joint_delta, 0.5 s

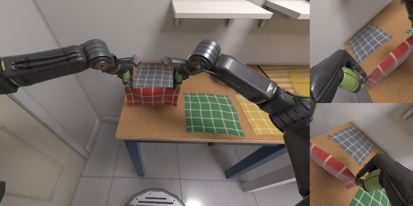R joints 74 31 -62 103 -128 86 -126, 538 -74 938, -2 8 -100, 98 18 0, 0, tips 16 35 125, 19 49 125, 6 45 63, -10 43 56, -22 42 51. L joints 97 44 -93 106 66 -65 61, 536 124 938, -1 -9 -100, -99 17 -1, 1, tips 15 -28 124, 18 -43 123, 6 -45 63, -10 -43 56, -22 -42 51. Torso joints 342. Base. Head 2 48. Camera 102 3 1309, 67 2 -75, 3 -100 0

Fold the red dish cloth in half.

Rt501514496i500488495m500500500r500500500l500500500 L500500500500500500500499t501489498i501506497m500501501r500500500l500500500 B500500500 E500499
